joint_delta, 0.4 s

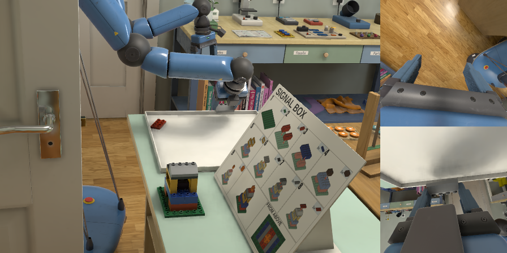R joints -2 31 58 41 -95 78, 588 -50 60, -12 64 -76, -97 -25 -5, 63. L joints 17 13 99 2 -104 120, 521 342 80, 14 0 -99, -68 -73 -10, 94. Torso joints 657. Base. Camera 470 -1627 673, 0 91 -41, 100 3 7

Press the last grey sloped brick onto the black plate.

R517493632380397263490
